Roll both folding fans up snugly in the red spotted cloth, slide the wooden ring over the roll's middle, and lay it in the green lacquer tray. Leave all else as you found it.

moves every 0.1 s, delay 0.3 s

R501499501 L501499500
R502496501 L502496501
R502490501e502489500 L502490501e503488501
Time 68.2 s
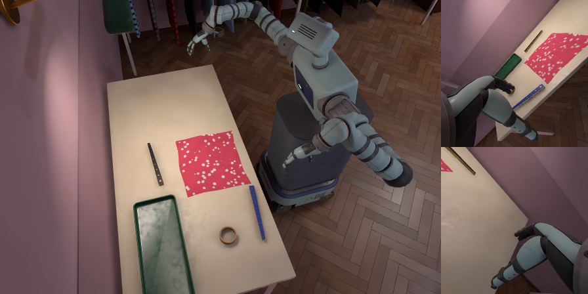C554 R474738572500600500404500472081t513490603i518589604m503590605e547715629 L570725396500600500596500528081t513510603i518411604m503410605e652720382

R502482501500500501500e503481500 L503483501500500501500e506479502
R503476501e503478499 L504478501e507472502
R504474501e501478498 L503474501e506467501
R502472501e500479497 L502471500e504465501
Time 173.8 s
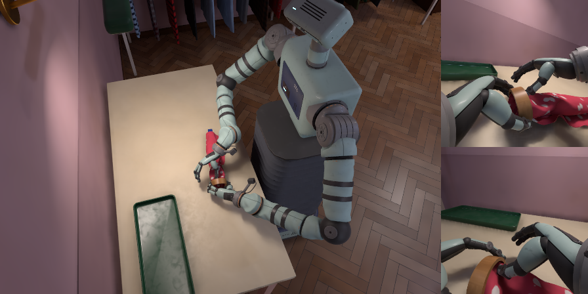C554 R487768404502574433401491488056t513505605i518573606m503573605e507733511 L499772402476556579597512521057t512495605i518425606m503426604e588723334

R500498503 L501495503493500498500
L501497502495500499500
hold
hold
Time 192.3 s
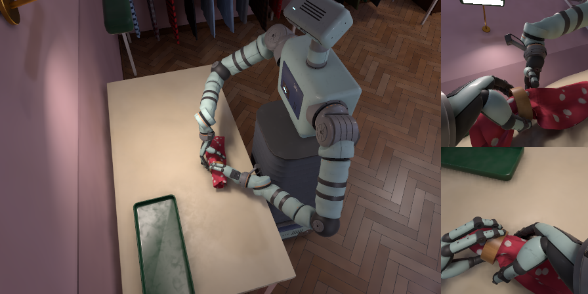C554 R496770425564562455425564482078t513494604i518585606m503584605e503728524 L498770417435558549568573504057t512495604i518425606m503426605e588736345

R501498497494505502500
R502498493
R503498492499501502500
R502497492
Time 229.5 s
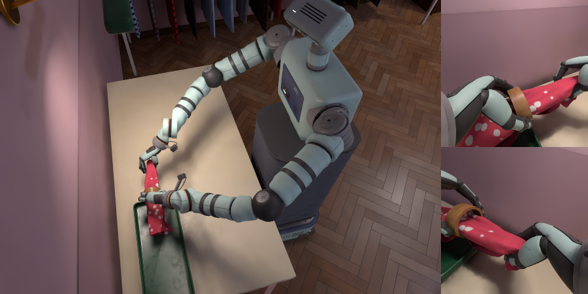C554 R430761406500587451404486474006t513529604i518546606m503549605e493711494 L437756380471578556595517526058t512495604i518424605m504425606e536695341

B502510500
B501510500
B501510500
B502509500
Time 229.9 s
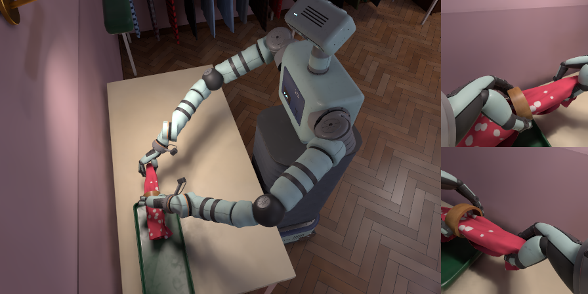C554 R430761402500587451404486474006t513529604i518546606m503549605e493711489 L437756376471578556595517526058t513495604i518424605m504425606e536695336

B502508500
B501508500
B501507500
B501505500
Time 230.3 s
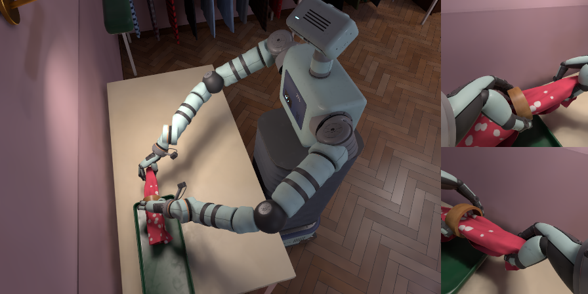C554 R430761398500587451404486474006t513529604i518546606m503549605e494711485 L438756372470578556595518526058t513495604i518424605m504425606e536695332

B501504500
B500503500
hold
hold
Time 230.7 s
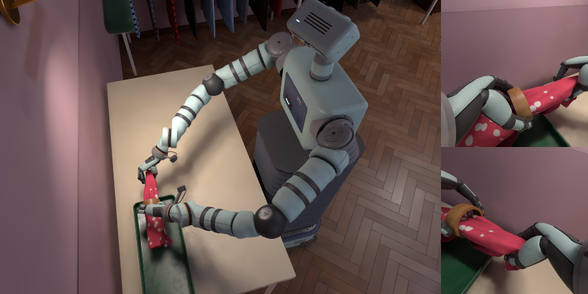C554 R430761395500587452404486474006t513529604i518546606m503549605e494711483 L438756369470578556595518526058t513495604i518424605m504425606e536695330

B500501500
B501503500
B501505500
B501506500
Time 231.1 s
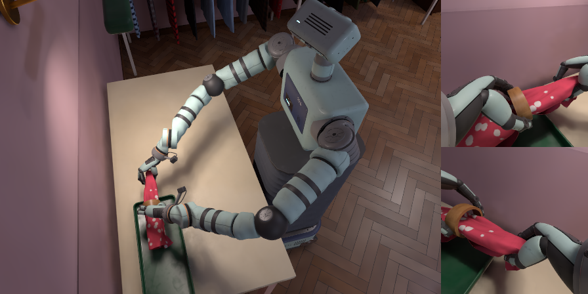C554 R431761395500587451404486474006t513529604i518546606m503549605e494711482 L438756368471578556595518526058t513495604i518424605m504425606e536695329

B501506500
B501507500
B501509500
B502510500
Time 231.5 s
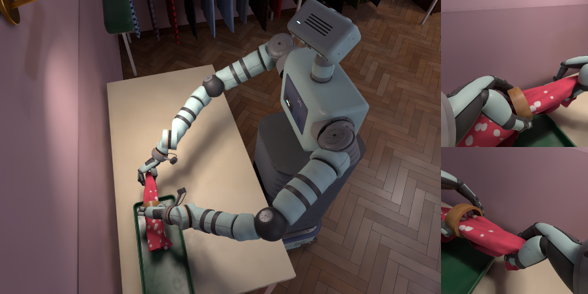C554 R431761392500587451404486474006t513529604i518546606m503549605e494711480 L438756366471578556595517526058t513495604i518424605m504425606e536695327

B502510500
B502510500
B502510500
B501510500
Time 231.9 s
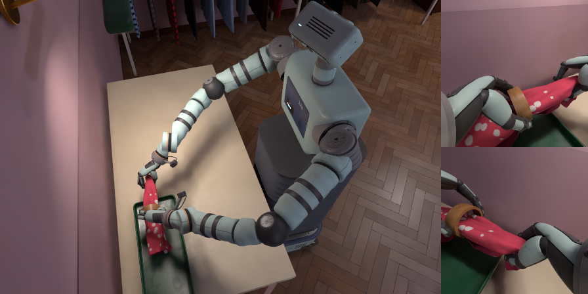C554 R431761389500587451404486474006t513529604i518546606m503549605e495711476 L438756363470578556595518526058t513495604i518424605m504425606e537695323

B501510500
B502509499
B502508500
B501508500
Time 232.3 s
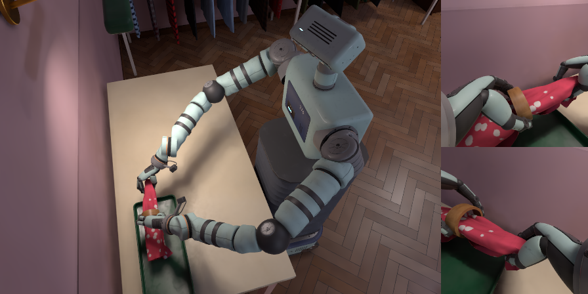C554 R431761384500587451404486474006t513529604i518546606m503549605e495711471 L438756358471578556595517526058t513495604i518424605m504425606e537695318

B501507500
B501506500
B501505500
B501504500
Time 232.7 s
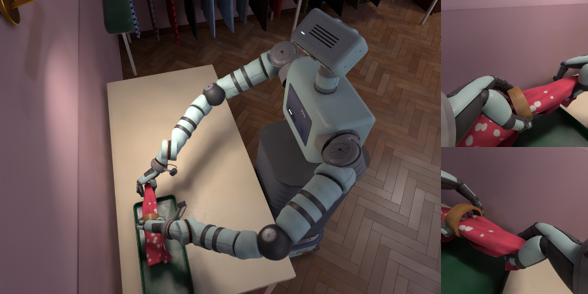C554 R431761380500587451404486474006t513529604i518546606m503549605e495711468 L439756354471578556595517526058t513495604i518424605m504425606e537695315

hold
hold
B500501500
B500502500
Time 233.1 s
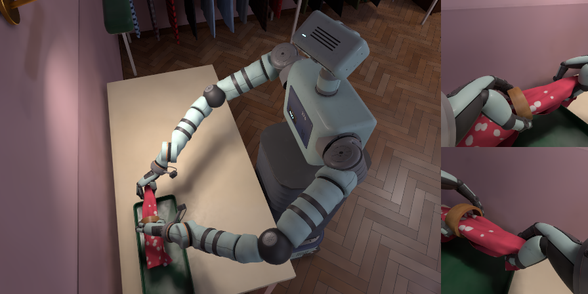C554 R432761378500587452404486474006t513529604i518546606m503549605e495711466 L439756352471578556595518526058t513495604i518424605m504425606e537695313

B500504500
B501505500
B501506500
B501508500
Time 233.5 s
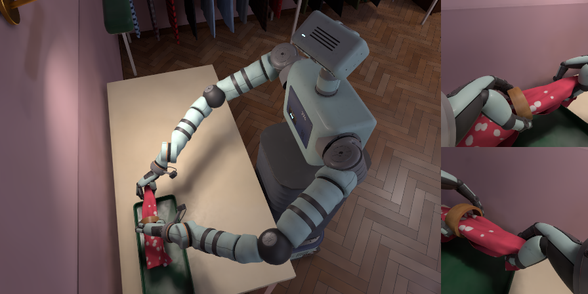C554 R432761378500587451404486474006t513529604i518546606m503549605e495711465 L439756352471578556595518526058t513495604i518424605m504425606e538695312

B501509500
B502509500
B502509500
B502510500
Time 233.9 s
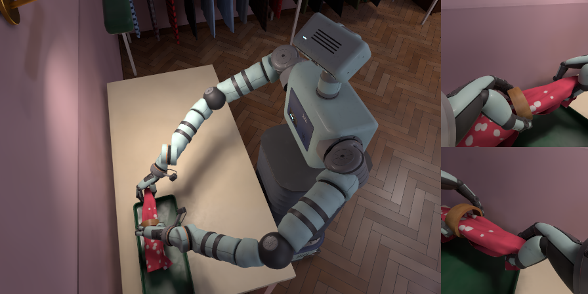C554 R432761375500587451404486474006t513529604i518546606m503549605e496711462 L439756349471578556595517526058t513495604i518424605m504425606e538695309

B502510500
B501510500
B501510500
B502509500
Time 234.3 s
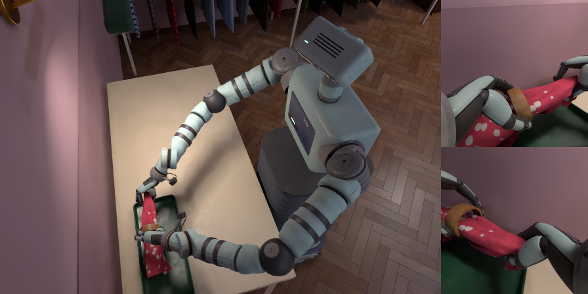C554 R432761370500587451404486474006t513529604i518546606m503549605e496711458 L439756344471578556595517526058t513495604i518424605m504425606e538695304

B502508500
B501507500
B501506499
B501505500
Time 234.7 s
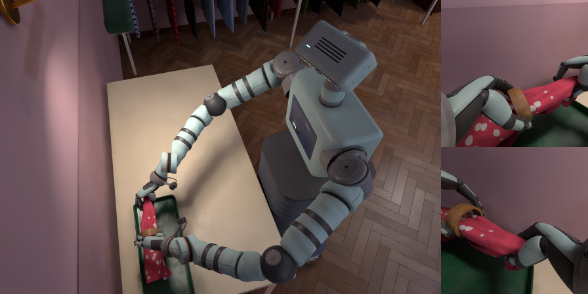C554 R433761366500587452404486474006t513529604i518546606m503549605e496711454 L440756340470578556595518526058t513495604i518424605m504425606e538695300

B500503500
B500502500
hold
hold
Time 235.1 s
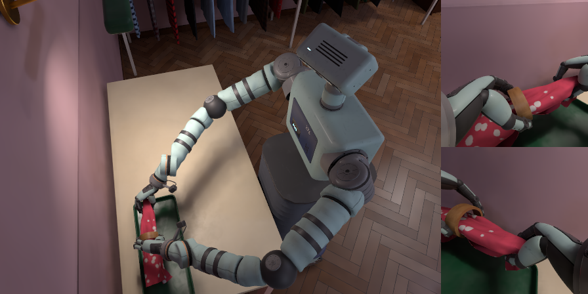C554 R433761364500587451404486474006t513529604i518546606m503549605e496711452 L440756338471578556595517526058t513495604i518424605m504425606e538695298

hold
hold
hold
R510498501499500502500 L511499502500500502500
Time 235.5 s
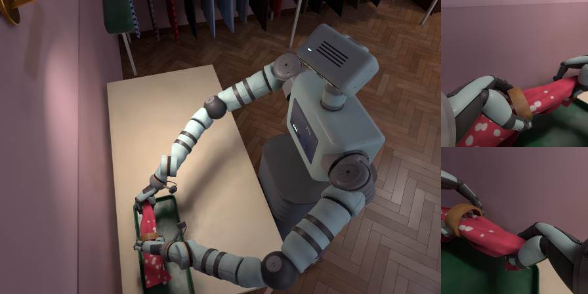C554 R433761364500587451404486474006t513529604i518546606m503549605e496711451 L440756337471578556595517526058t513495604i518424605m504425606e538695298

R519499502499500504500 L520500503499500504500
R521500503499500506500 L522499503498500506500
R520500504499500506500 L521500503499500506500
R518501504498500505500 L519502504499500505500
R515503504498499504500 L516502505499500505500
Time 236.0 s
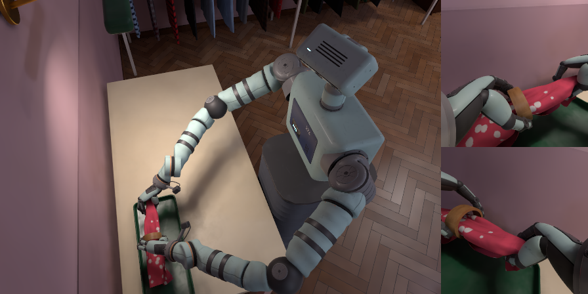C554 R437761364497587451405482474006t513529604i518546606m503549605e498717456 L445756338468577555594521526058t513495604i518424605m504425606e547704294

R509501503499499503500 L509500504
L503499502
R501499502
hold
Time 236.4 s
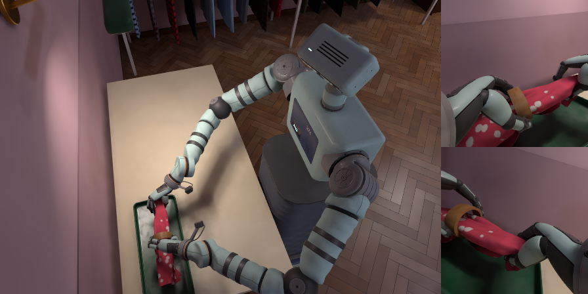C554 R444762365491585449407474474006t513529604i518546606m503549605e502722461 L452758339462576553592529525058t513495604i518424605m504425606e556713292

hold
hold
R501498500
hold
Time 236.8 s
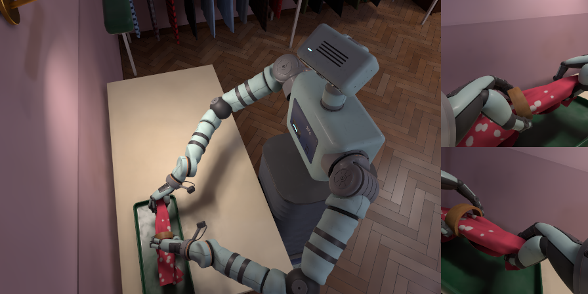C554 R444762365490585449407474474006t513529604i518546606m503549605e502723461 L452758339462575554592529525058t513495604i518424605m504425606e556713292

hold
hold
R493492499500500499500 L493492499
R485486497500500498500 L484485497500500499500
R481484496501500498500 L481483496500500497500
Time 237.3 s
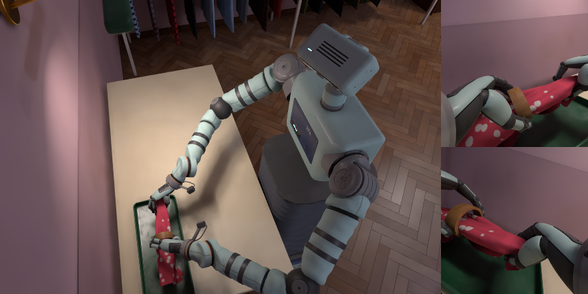C554 R444762365490585449407474474006t513529604i518546606m503549605e502723461 L452758339462575554592529525058t513495604i518424605m504425606e556713292

R481484496501501498500 L482484495
R482483496500501498500 L482483495500499498500
R485484496500500498500 L484484496501499498500
R491489499e494485490 L491488498
